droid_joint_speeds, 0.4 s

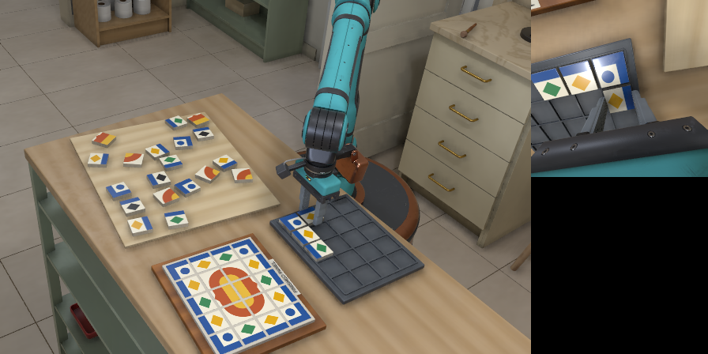R joints -33 5 102 -1 73 -135, 600 326 893, 0 0 -100, -21 -98 0, 44. Camera 1524 989 1824, -60 -53 -60, -71 70 9

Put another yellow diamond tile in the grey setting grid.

[0.00, 0.00, 0.00, 0.00, 0.01, 0.00, 0.46]
